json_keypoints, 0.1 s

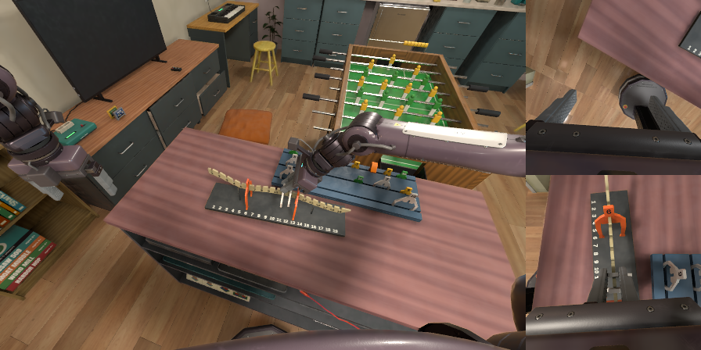R 526 -122 143, 18 51 -84, 94 -33 1, 17. L 471 367 266, 0 0 -100, 0 -100 0, 110. Base. Head -7 50. Camera 131 -7 677, 64 -7 -77, -11 -99 0
{"right": {"points": [504.2, -183.1, 244.3, 508.7, -116.1, 143.1, 543.7, -128.3, 143.4]}, "left": {"points": [471.1, 367.1, 385.7, 470.9, 302.0, 265.8, 470.9, 432.0, 265.7]}, "base": [0.0, 0.0, 0.000], "head": [-0.114, 0.869]}

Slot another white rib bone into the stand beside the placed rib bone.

{"right": {"points": [505.0, -183.3, 243.3, 503.2, -115.3, 141.6, 548.6, -131.1, 141.6]}, "left": {"points": [471.8, 366.9, 385.7, 471.5, 301.8, 265.7, 471.4, 431.8, 265.7]}, "base": [0.1, 0.1, 0.000]}
